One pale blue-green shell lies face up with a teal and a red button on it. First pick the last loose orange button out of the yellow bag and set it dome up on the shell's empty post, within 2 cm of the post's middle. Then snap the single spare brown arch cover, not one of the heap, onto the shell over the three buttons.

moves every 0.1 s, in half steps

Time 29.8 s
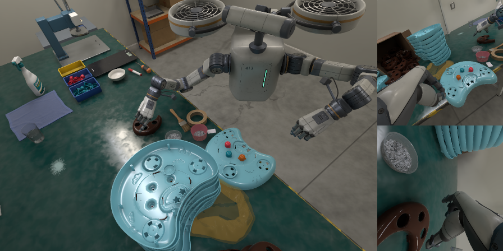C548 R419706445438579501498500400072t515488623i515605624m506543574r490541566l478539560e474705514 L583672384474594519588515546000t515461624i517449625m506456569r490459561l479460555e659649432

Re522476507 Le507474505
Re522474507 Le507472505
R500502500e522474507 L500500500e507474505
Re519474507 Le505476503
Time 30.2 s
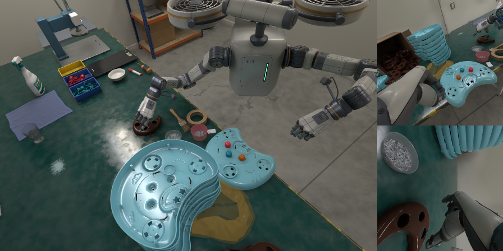C548 R419706445438579501498500400072t515488623i515605624m506543574r490541566l478539560e478699516 L583672384474595519588515546000t515461624i517449625m506456569r490459561l479460555e660644433

Re517476504 Le505476503
Re514480504 Le503480503
R499498501e511482503 L500498500e503484503
Re507486502 Le501488501
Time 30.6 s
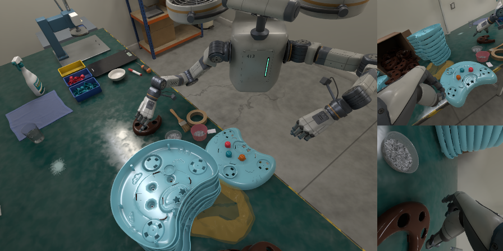C548 R419706445438579501498500400072t515488623i515605624m506543574r490541566l478539560e482695517 L583672384474594519588515546000t515461624i517449625m506456569r490459561l479460555e661639434

hold
hold
hold
hold
hold
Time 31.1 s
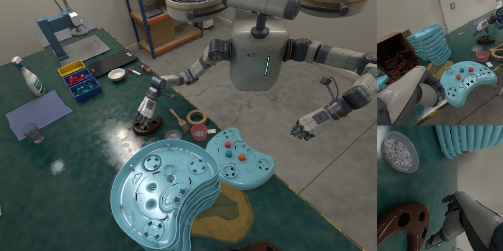C548 R419706445438579501498500400072t515488623i515605624m506543574r490541566l478539560e482694517 L583672384474595519588515546000t515461624i517449625m506456569r490459561l479460555e661638434

hold
hold
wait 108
R499504501500502494500
R497508503499504487500
